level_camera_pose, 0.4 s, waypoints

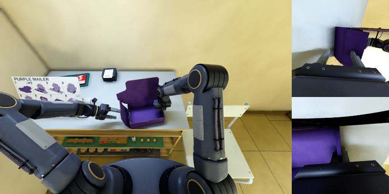R 109 714 454, 0 100 1, 98 0 20, 9. L -189 653 390, 80 57 17, 56 -82 12, 68. Base. Head 0 50. Camera 741, 0 77 64, 100 0 0
R527678364500600501598500520009 L453663347580557517556418512068 B500500500 E500500

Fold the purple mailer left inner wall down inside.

R527679364500600501598500521000 L466665350578560517559420513062 E500499
